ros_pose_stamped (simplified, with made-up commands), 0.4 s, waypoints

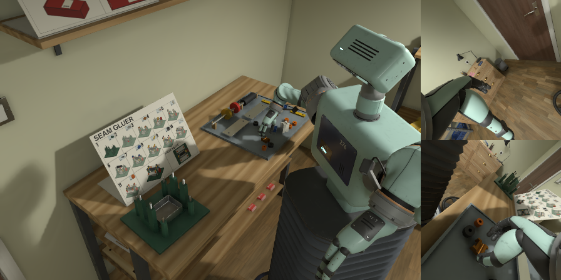R 59 -517 52, 0 0 -100, 90 44 0, 38, tips 13 14 104, 18 64 105, 3 65 105. L 316 391 476, 0 0 -100, -94 -34 0, 81, tips 13 10 103, 18 -89 104, 3 -90 105. Base. Camera 608 659 992, -18 -77 -61, -97 23 0
right_pose: {position: {x: 0.0591, y: -0.5169, z: 0.0521}, orientation: {x: 0.528, y: 0.849, z: 0.000, w: 0.001}}
right_gripper: {position: 0.0379}
right_thumb: {thumb_x: 0.0126, thumb_y: 0.0140, thumb_z: 0.1045}
right_index: {index_x: 0.0176, index_y: 0.0643, index_z: 0.1053}
right_middle: {middle_x: 0.0034, middle_y: 0.0647, middle_z: 0.1050}
left_pose: {position: {x: 0.3156, y: 0.3908, z: 0.4762}, orientation: {x: -0.819, y: 0.574, z: -0.001, w: 0.000}}
left_gripper: {position: 0.0806}
left_thumb: {thumb_x: 0.0127, thumb_y: 0.0103, thumb_z: 0.1033}
left_index: {index_x: 0.0178, index_y: -0.0890, index_z: 0.1043}
left_middle: {middle_x: 0.0034, middle_y: -0.0895, middle_z: 0.1052}
base: {forward: 0.0000, left: 0.0000, turn_left: 0.000}

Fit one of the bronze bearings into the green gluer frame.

right_pose: {position: {x: 0.0629, y: -0.5147, z: 0.0173}, orientation: {x: 0.532, y: 0.847, z: 0.000, w: 0.000}}
right_gripper: {position: 0.0381}
right_thumb: {thumb_x: 0.0126, thumb_y: 0.0137, thumb_z: 0.1045}
right_index: {index_x: 0.0175, index_y: 0.0645, index_z: 0.1053}
right_middle: {middle_x: 0.0034, middle_y: 0.0648, middle_z: 0.1050}
left_pose: {position: {x: 0.3157, y: 0.3914, z: 0.4761}, orientation: {x: -0.819, y: 0.574, z: -0.001, w: 0.000}}
